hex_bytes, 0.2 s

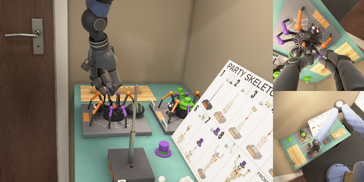R -68 378 936, 17 94 30, -76 -7 65, 1, tips 0 -13 177, 15 11 178, -15 11 178. Base. Camera 1276, 3 37 93, 100 -8 0

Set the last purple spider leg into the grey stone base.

81080381C800800800FFF800800800800800800800800800800800800
